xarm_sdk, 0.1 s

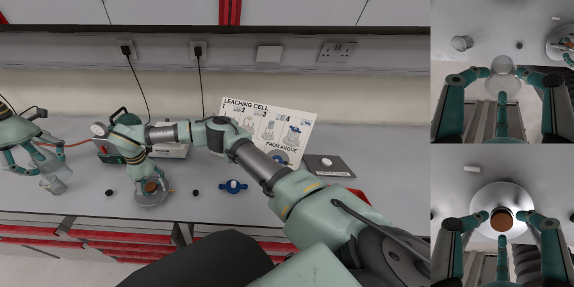R 512 69 54, 0 0 -100, -80 -60 0, 55, tips 0 -36 147, 31 18 147, -31 18 146. L 582 315 230, 0 0 -100, 10 -99 0, 53, tips 0 36 146, 30 -16 146, -30 -17 146. Base. Head -24 40. Camera 106 -32 551, 70 -31 -65, -41 -91 0
right.set_servo_cartesian([512.4, 69.5, 54.0, 179.9, 0.0, -53.2])
right.set_gripper_position(328)
right.move_thumb(0.0, -35.5, 146.9)
right.move_index(30.7, 18.0, 146.7)
right.move_middle(-30.5, 17.6, 146.3)
left.set_servo_cartesian([582.1, 315.2, 229.5, 180.0, 0.0, 6.0])
left.set_gripper_position(319)
left.move_thumb(0.0, 35.6, 146.0)
left.move_index(29.6, -16.3, 146.1)
left.move_middle(-30.1, -16.9, 146.0)
base.move(0.0, 0.0, 0.0)
head.move(-24.0, 40.0)

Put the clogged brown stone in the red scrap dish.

right.set_servo_cartesian([512.4, 70.1, 47.0, 180.0, 0.0, -53.2])
right.set_gripper_position(266)
right.move_thumb(0.0, -29.7, 146.9)
right.move_index(26.8, 15.1, 146.7)
right.move_middle(-26.6, 15.6, 146.3)
left.set_servo_cartesian([581.7, 315.2, 229.7, 179.9, 0.0, 6.0])
left.set_gripper_position(231)
left.move_thumb(0.0, 23.3, 142.2)
left.move_index(15.7, -8.2, 141.2)
left.move_middle(-15.6, -6.9, 140.9)
base.move(-0.2, 0.0, 0.0)
